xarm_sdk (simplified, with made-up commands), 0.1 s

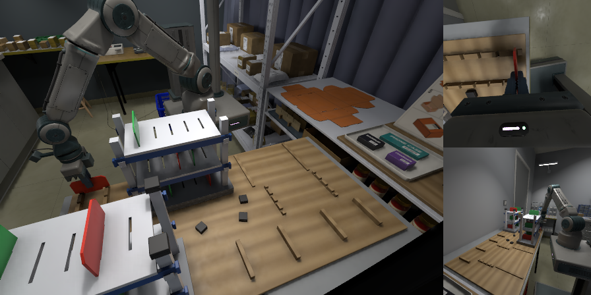R 259 -487 890, 0 1 -100, -99 10 0, 3. Base. Camera 881 -272 1420, -70 33 -63, 44 90 -1
arm.set_servo_cartesian([259.1, -487.0, 890.0, -179.8, 0.5, -96.0])
arm.set_gripper_position(24)
base.move(0.0, 0.0, 0.0)

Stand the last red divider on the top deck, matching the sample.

arm.set_servo_cartesian([260.1, -481.2, 936.9, -180.3, 0.5, -91.5])
arm.set_gripper_position(1)
